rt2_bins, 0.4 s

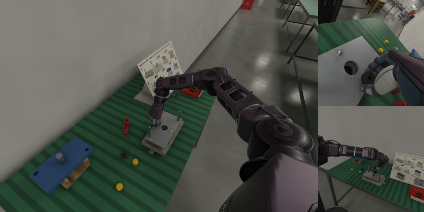R 429 -381 870, 0 0 -100, -11 99 0, 21, tips 12 22 105, 20 55 105, 5 54 105, -9 36 47, -18 35 43. Base. Camera 226 103 1493, 28 -67 -69, -90 -43 5

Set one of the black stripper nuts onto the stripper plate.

0 128 127 128 128 128 98 236 128 128 128 128 128 128 128 128 128 128 128 128 128 128 128 128 128 128
